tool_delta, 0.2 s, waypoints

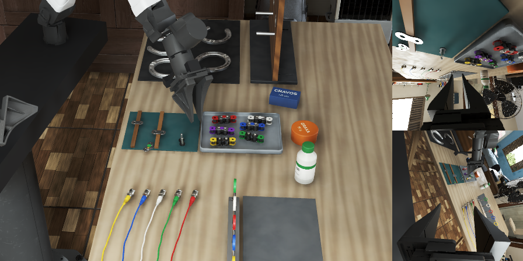R -362 809 1118, 78 52 35, 63 -61 -49, 75. L -3 933 1270, 36 64 -68, 86 6 51, 20. Camera 1004, 0 61 79, 100 0 0

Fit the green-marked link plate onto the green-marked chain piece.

R500500500 L504480497512500511500
